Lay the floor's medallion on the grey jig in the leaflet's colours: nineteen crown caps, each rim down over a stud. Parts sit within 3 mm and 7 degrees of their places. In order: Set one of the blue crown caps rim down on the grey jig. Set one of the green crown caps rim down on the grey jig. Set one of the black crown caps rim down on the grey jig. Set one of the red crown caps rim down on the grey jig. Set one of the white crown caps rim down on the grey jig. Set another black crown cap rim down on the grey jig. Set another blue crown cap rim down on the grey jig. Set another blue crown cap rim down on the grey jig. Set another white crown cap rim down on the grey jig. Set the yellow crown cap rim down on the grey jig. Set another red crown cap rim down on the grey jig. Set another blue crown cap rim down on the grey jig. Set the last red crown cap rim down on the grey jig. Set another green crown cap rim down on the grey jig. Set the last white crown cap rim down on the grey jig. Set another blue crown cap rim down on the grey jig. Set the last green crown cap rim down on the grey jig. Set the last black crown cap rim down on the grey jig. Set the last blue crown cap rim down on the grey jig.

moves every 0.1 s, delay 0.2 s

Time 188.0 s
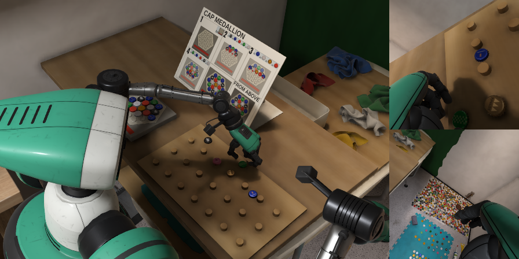C544 R578674350499600500582501557096t515488623i521606624m504606625r487607622l472604602e513672283 L541760475498600502416497554023t517480607i516427608m506457574r490460566l478461559e441703498

L500502500499510501500
L500507500500506500500
L500512500500503500500
L500511501
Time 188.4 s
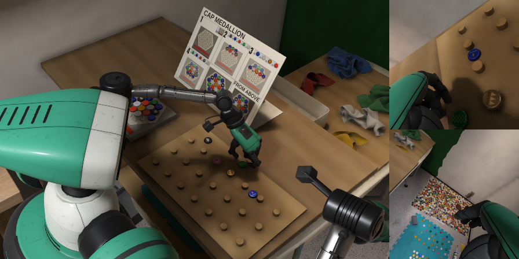C544 R578674350499600500582501557096t515488623i521606624m504606625r487607622l472604602e513672283 L541760475498600501425498566023t517480607i516427608m506457574r490460566l478461559e443705497

L500508500
hold
hold
hold
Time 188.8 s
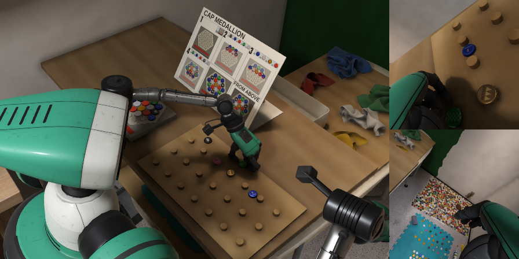C544 R578674351499600500582501557096t515488623i521606624m504606625r487607622l472604602e513672283 L541764475498600502425497567023t517480607i516427608m506457574r490460566l478461559e444707496

Lt500494500i500505501
hold
Li500505500
Li501505500
Li501505500
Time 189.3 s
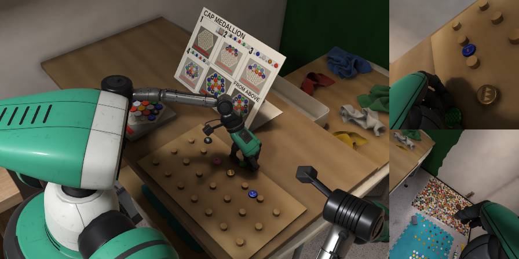C544 R578674350499600500582501557096t515488623i521606624m504606625r487607622l472604602e513672283 L541764475498600502425498567017t517476607i517431608m506457574r490460566l478461559e444707496

Lt501499500i501505500
Li500501500
Lt500499499i500502499m500500499r500500499
Lt500498498i500503498m500500497r500500497l501499498
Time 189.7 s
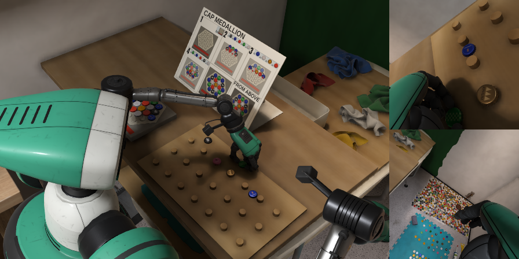C544 R578674350499600500582501557096t515488623i521606624m504606625r487607622l472604602e513672283 L541764475498600502425497566013t517474607i518436608m506457574r490460566l478461559e444707496

Lt500496498i501505498
L500499500m500500497r500500497l501500497
L500496500t500497499m500500497r500500497l500500498
L500491500m500500497l500500498
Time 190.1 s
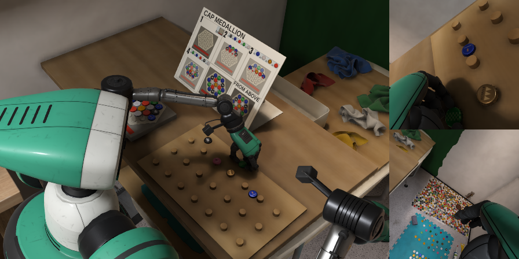C544 R578674351499600500582501557096t515488623i521606624m504606625r487607622l472604602e513672283 L541764475498600502425497567013t518474607i518435608m506456571r490460563l479460557e444707496

L500485500
L495485502t499497498m500500498r500499498l500499498
L488490504e488492506
L478496511
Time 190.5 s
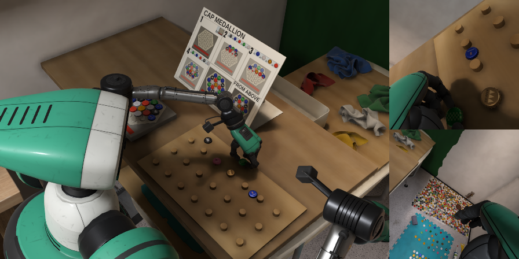C544 R578674351499600500582501557096t515488623i521606624m504606625r487607622l472604602e513672283 L541761475498600502425497566013t518473607i518435608m506456568r490460561l479460555e444706496

L468498520
L461500530
L460499538
L460500542e463496509
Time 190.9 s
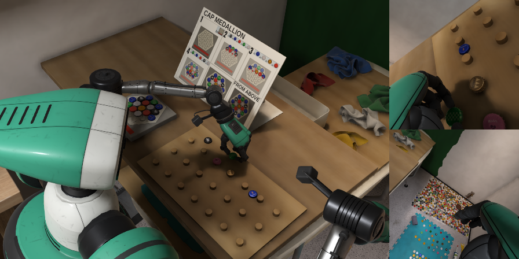C544 R578674350499600500582501557096t515488623i521606624m504606625r487607622l472604602e513672282 L533759479498600502425497566012t517473607i518435608m507456567r490459559l478459554e435704500

L460501543
L458500540
L454499535
L449500530
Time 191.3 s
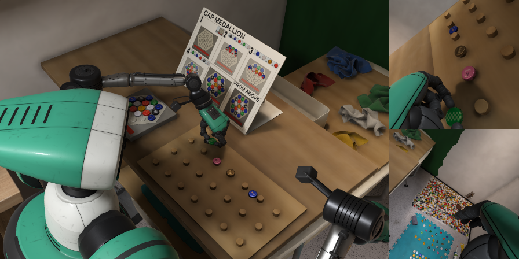C544 R578674351499600500582501557096t515488623i521606624m504606625r487607622l472604602e513672283 L515759498499600502425498566012t517473607i518435608m507456567r490459559l478459554e420703504

L447499525
L446498522
L446494521
L445495521
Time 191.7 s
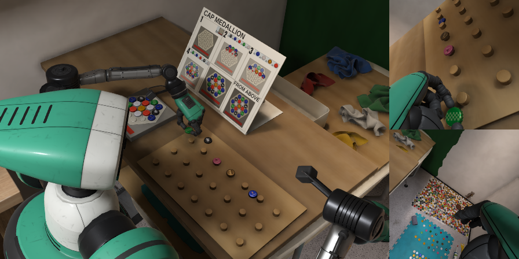C544 R578674351499600500582501557096t515488623i521606624m504606625r487607622l472604602e513672283 L494758509498600502425498566012t517473607i518435608m507456567r490459559l478459554e403702504

L445497521
L447500520
L450500520
L459500516500500500500
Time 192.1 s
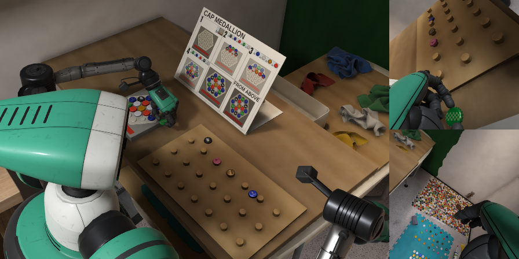C544 R578674350499600500582501557096t515488623i521606624m504606625r487607622l472604602e513672283 L472757518498600502425497566012t517473607i518435608m507456567r490459559l478459554e385699500

L470501512
L483502507
L492501503
hold
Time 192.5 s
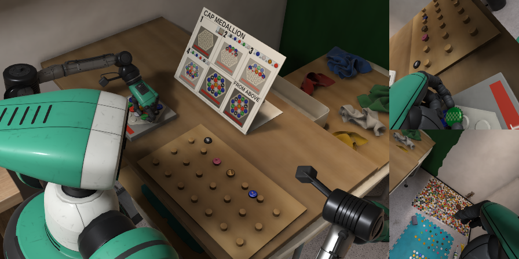C544 R577674350499600500582501557096t515488623i521606624m504606625r487607622l472604602e513672283 L457757524499600502425498566012t517473607i518435608m507456567r490459559l478459554e375696495

hold
hold
L501503500
L501506500
hold
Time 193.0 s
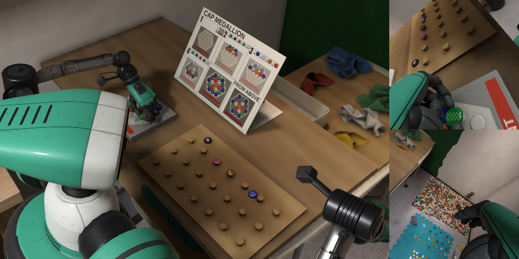C544 R578674350499600500582501557096t515488623i521606624m504606625r487607622l472604602e513672283 L456757524498600502425497566012t517473607i518435608m507456567r490459559l478459554e375696495

hold
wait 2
Lt500499499i500503499
L500499500t501500500i500501500
Lt500501500i500499500
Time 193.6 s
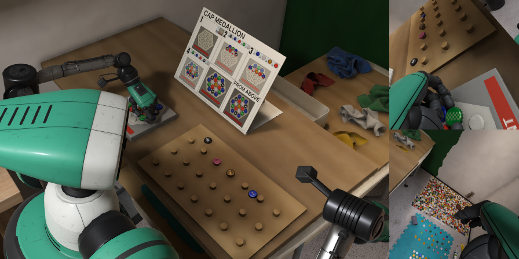C544 R578674350499600500582501557096t515488623i521606624m504606625r487607622l472604602e513672283 L456759524498600502425497566012t517473607i518435608m507456567r490459559l478459554e375696495

L500498500t499502500i500498500
L500496500t499504500i500494500m500500502r500500501l500500501
L501493500t499507501i499492499m500500504r500500503l501502503
L505494498t500504499m500500505r500500504
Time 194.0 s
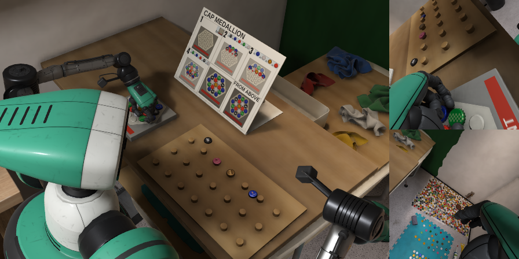C544 R578674351499600500582501557096t515488623i521606624m504606625r487607622l472604602e513672283 L456759524498600502425497566014t517474607i518434609m507456567r490459559l478459554e375696495

L512497495500499500500t500502499m500500504l501501503
L522499491500498500500m500500503r500500502l500500502
L530499488500498500500r500500502l500500502
L538499485500497500500r500500502
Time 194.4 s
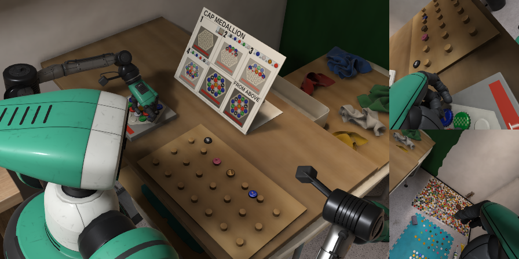C544 R577674350499600500582501557096t515488623i521606624m504606625r487607622l472604602e513672283 L458757524498600502425497566023t517480606i517426608m506457572r490459563l479461557e376696496

L544500483500497500500l500500501e525504511
L547500482500496500500r500501501e528503511
L547499482500496500500l500500501
L545500481500496500500
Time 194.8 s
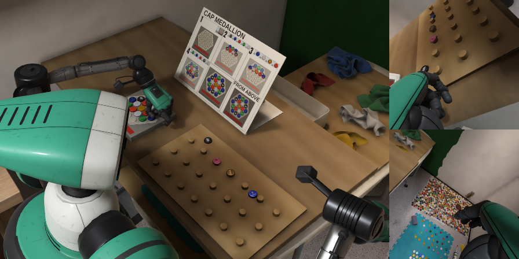C544 R578674351499600500582501557096t515488623i521606624m504606625r487607622l472604602e513672283 L470757519498600502423497564023t517480606i517426608m506457574r490459565l479461559e383699499

L546499482500497499500
L546499482500497499500
L545500482500496499500
L541500483501496500500
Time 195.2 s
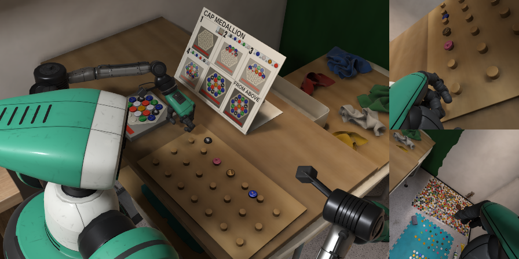C544 R578674351499600500582501557096t515488623i521606624m504606625r487607622l472604602e513672282 L492757510497600501419497559023t517480606i517426608m506457574r490460566l478461560e396701503

L536500486501497500500e530500502
L526504490
L517509493500499499500
L508508497500499499500
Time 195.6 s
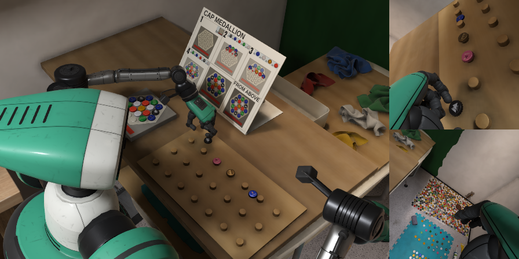C544 R578674350500600500582501557096t515488623i521606624m504606625r487607622l472604602e513672283 L509757504497600501417497555023t517480606i517426608m506457574r490460566l478461560e410702504

L503503499
hold
hold
hold
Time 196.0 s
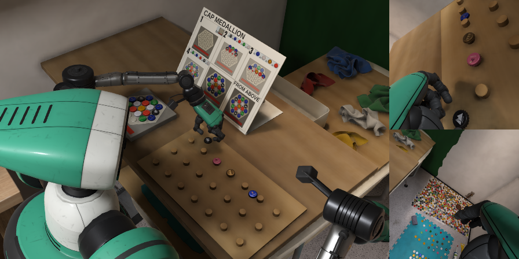C544 R578674351499600500582501557096t515488623i521606624m504606625r487607622l472604602e513672283 L513759502498600501416497554023t517480606i517426608m506457574r490460566l478461560e414703504

L500508500500498500500
L500515500500497500500
L499515500
L500509500500499500500
hold
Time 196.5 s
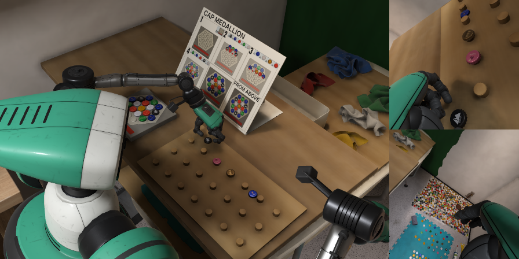C544 R578674350499600500582501557096t515488623i521606624m504606625r487607622l472604602e513672283 L513761502498600501415497553023t517480606i517426608m506457574r490460566l478461560e414704504

hold
hold
Lt500495500i500505500
hold
hold
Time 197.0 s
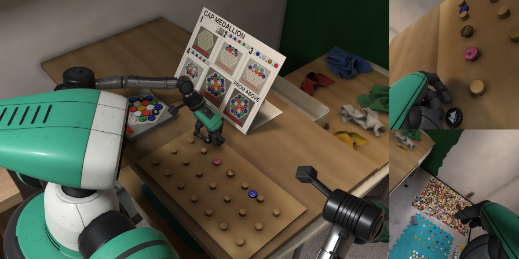C544 R578674350499600500582501557096t515488623i521606624m504606625r487607622l472604602e513672283 L514765502498600501414497552023t517480606i517427607m506457574r490460566l478461560e414705504

Lt500498500i500504501
Li500504501
Lt500498500i500504501
Lt501497500i501505500
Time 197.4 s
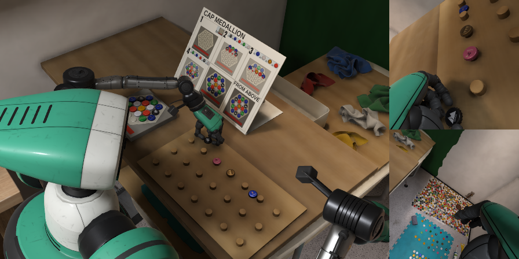C544 R578674350499600500582501557096t515488623i521606624m504606625r487607622l472604602e513672283 L514765502498600501414497552015t517475606i517432607m506457574r490460566l478461560e414705504

Li500502500
Lt500499499i500502499l500500499
Lt500498498i501503498m500500497r500500497l501500497
L500500500t500497499i501504499
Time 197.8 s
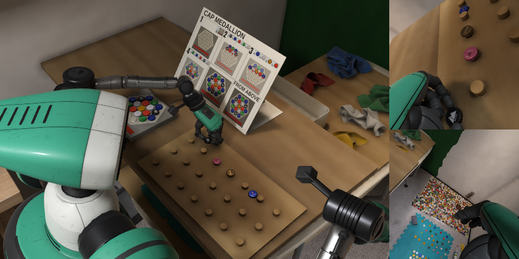C544 R578674350499600500582501557096t515488623i521606624m504606625r487607622l472604602e513672283 L514764502498600501414497552013t517474607i518435608m507457574r490460566l478461560e414705504

L500497500m500500497r500500497l501499497
L500492500m500500497r500500497
L500485500
L496484501i500505498m500500497r500499498l500499498
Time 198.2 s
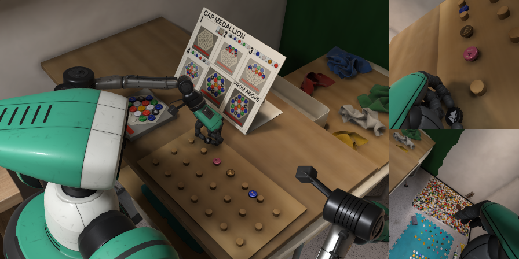C544 R578674351499600500582501557096t515488623i521606624m504606625r487607622l472604602e513672283 L513764502498600501414497552012t517473607i518435608m507457571r490460563l479461557e414705504

L489489504
L477495509
L465499514m500499499r499499499
L455499518
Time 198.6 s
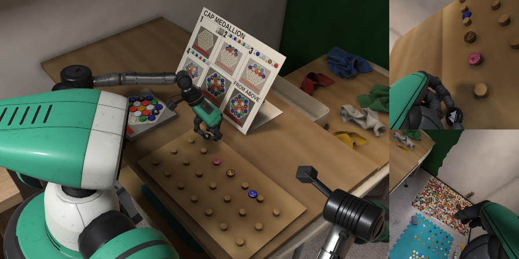C544 R578674350499600500582501557096t515488623i521606624m504606625r487607622l472604602e513672283 L512759503498600501414497552012t517473607i517435608m507456567r490459560l479460554e412703504

L449498520
L446496520
L446495520
L446496521
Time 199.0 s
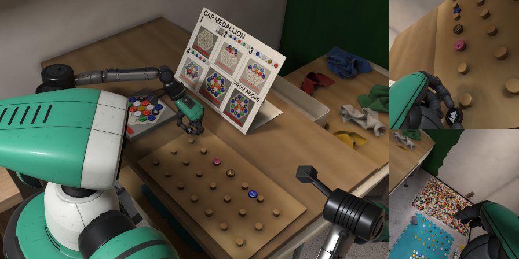C544 R578674351499600500582501557096t515488623i521606624m504606625r487607622l472604602e513672283 L495759509498600502414498552013t517473607i517435608m507456566r490459559l479459554e397702503

L446498522
L446500521
L446500521
L447500520
